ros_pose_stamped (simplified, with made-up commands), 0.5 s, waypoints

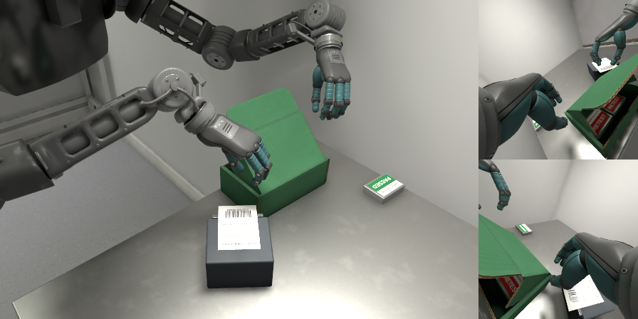R 603 -54 141, 13 24 -96, 99 3 14, 28, tips 15 26 124, 21 68 125, 4 70 125, -12 69 122. L 666 183 173, -2 -25 -97, -68 71 -17, 34, tips 15 -22 125, 21 -71 125, 4 -72 125, -12 -72 122. Camera 882 -613 630, -38 70 -60, 88 48 0
right_pose: {position: {x: 0.6029, y: -0.0540, z: 0.1407}, orientation: {x: -0.683, y: -0.718, z: -0.130, w: 0.036}}
right_gripper: {position: 0.0281}
right_thumb: {thumb_x: 0.0150, thumb_y: 0.0262, thumb_z: 0.1239}
right_index: {index_x: 0.0208, index_y: 0.0684, index_z: 0.1250}
right_middle: {middle_x: 0.0040, middle_y: 0.0702, middle_z: 0.1252}
right_ring: {ring_x: -0.0122, ring_y: 0.0691, ring_z: 0.1217}
left_pose: {position: {x: 0.6656, y: 0.1829, z: 0.1727}, orientation: {x: 0.364, y: -0.922, z: 0.116, w: 0.055}}
left_gripper: {position: 0.0341}
left_thumb: {thumb_x: 0.0152, thumb_y: -0.0224, thumb_z: 0.1246}
left_index: {index_x: 0.0211, index_y: -0.0713, index_z: 0.1254}
left_middle: {middle_x: 0.0042, middle_y: -0.0716, middle_z: 0.1255}
left_ring: {ring_x: -0.0121, ring_y: -0.0717, ring_z: 0.1216}

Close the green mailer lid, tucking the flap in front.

right_pose: {position: {x: 0.6644, y: -0.0208, z: 0.1107}, orientation: {x: -0.727, y: -0.675, z: -0.101, w: 0.082}}
right_gripper: {position: 0.0123}
right_thumb: {thumb_x: 0.0153, thumb_y: 0.0308, thumb_z: 0.1244}
right_index: {index_x: 0.0208, index_y: 0.0626, index_z: 0.1249}
right_middle: {middle_x: 0.0041, middle_y: 0.0630, middle_z: 0.1249}
right_ring: {ring_x: -0.0122, ring_y: 0.0605, ring_z: 0.1217}
left_pose: {position: {x: 0.5945, y: 0.1669, z: 0.2527}, orientation: {x: 0.462, y: -0.882, z: 0.094, w: 0.005}}
left_gripper: {position: 0.0334}
left_thumb: {thumb_x: 0.0149, thumb_y: -0.0225, thumb_z: 0.1246}
left_index: {index_x: 0.0211, index_y: -0.0710, index_z: 0.1254}
left_middle: {middle_x: 0.0042, middle_y: -0.0713, middle_z: 0.1255}
left_ring: {ring_x: -0.0121, ring_y: -0.0707, ring_z: 0.1216}
